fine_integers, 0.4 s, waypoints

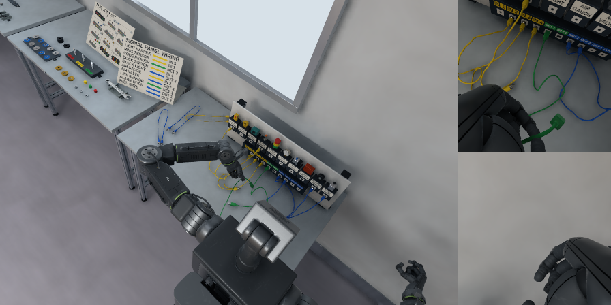R 507 -401 388, 56 79 -26, 82 -58 0, 14, tips 14 21 90, 15 58 92, 5 36 63, -8 34 55, -18 33 50. L 409 254 268, -11 -81 -57, -57 -42 71, 0, tips 15 -31 90, 16 -43 92, 5 -38 52, -8 -36 47, -18 -35 43. Base. Camera -248 -58 1390, 51 33 -79, 67 -73 13
50675,-40124,38798,-18899,-9826,-14486,1380,1402,2078,9019,1458,5800,9193,499,3636,6282,-848,3382,5549,-1830,3282,5023,40911,25368,26801,20628,-7226,2281,0,1477,-3100,9018,1601,-4269,9157,535,-3822,5221,-813,-3618,4681,-1825,-3463,4257,0,0,0

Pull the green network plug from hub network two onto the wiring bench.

50674,-40146,38794,-18904,-9834,-14485,1385,1435,2014,9033,1460,5801,9189,498,3635,6273,-852,3384,5532,-1812,3283,5026,40907,25365,26810,20629,-7228,2281,45,1521,-3788,8713,1779,-3535,8726,534,-3824,5215,-820,-3633,4659,-1801,-3464,4258,-3,-1,-1
